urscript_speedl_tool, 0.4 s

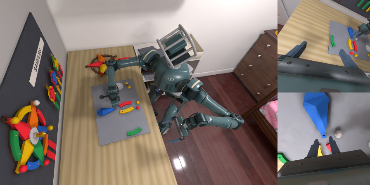R -136 1018 609, 1 100 1, -30 -1 95, 34. L 218 864 343, -76 64 -10, -24 -13 96, 110. Base. Camera 1077, 4 81 59, 100 -5 0

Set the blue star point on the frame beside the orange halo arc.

speedl(in_tool([-0.001, 0.003, 0.081, 0.00, 0.00, 0.00]), a=5) # right
rq_move(176) # right
speedl(in_tool([0.000, 0.000, 0.000, 0.00, 0.00, 0.00]), a=5) # left
rq_move(0) # left
set_base([0.000, 0.000, 0.000])
